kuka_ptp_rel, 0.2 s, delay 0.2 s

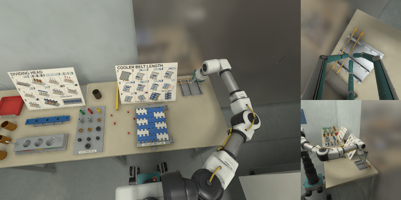R joints 77 54 -68 62 -104 74 4, 732 -421 68, 35 2 -94, -93 -4 -35, 17, tips 0 -15 200, 13 7 200, -13 8 199. Torso joints 366. Base. Head -6 60. Camera 69 -17 994, 49 -4 -87, -10 -99 -1

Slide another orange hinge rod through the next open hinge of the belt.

PTP_REL {A1 0.00, A2 -0.07, A3 0.01, A4 -0.22, A5 0.02, A6 -0.04, A7 -0.16}
